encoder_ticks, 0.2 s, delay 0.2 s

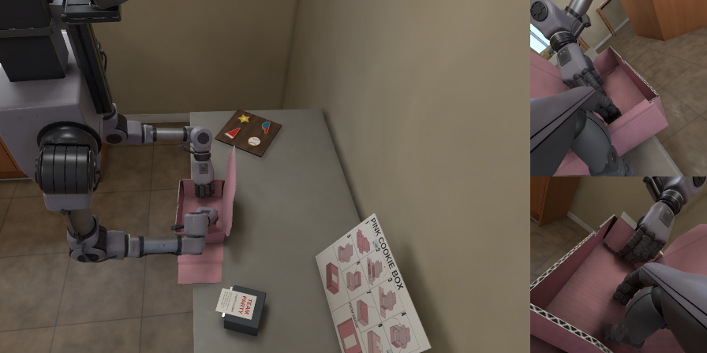R joints -13 -6 88 -147 64 92, 330 -32 18, 9 -1 -100, 30 95 2, 40, tips 16 20 124, 23 75 125, 5 75 125, -11 40 66, -27 38 59. L joints -2 9 82 -137 86 76, 340 141 31, 3 4 -100, 15 99 4, 55, tips 8 -5 124, 23 -74 124, 5 -74 124, -13 -73 122, -33 -70 108. Torso joints 579. Base. Camera 267 -819 1252, 22 61 -76, 97 -24 8
1903,1980,3049,381,2774,3090,40,16,20,124,23,75,125,5,75,125,-11,40,66,-27,38,59,2025,2148,2977,492,3028,2908,55,8,-5,124,23,-74,124,5,-74,124,-13,-73,122,-33,-70,108,579,0,0,2048

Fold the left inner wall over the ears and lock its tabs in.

1903,1986,3018,408,2752,3061,53,14,8,125,23,75,125,5,75,125,-11,40,65,-27,38,59,2026,2154,2969,489,3027,2910,37,11,-4,124,22,-69,125,5,-67,124,-12,-60,115,-32,-66,107,577,0,0,2048
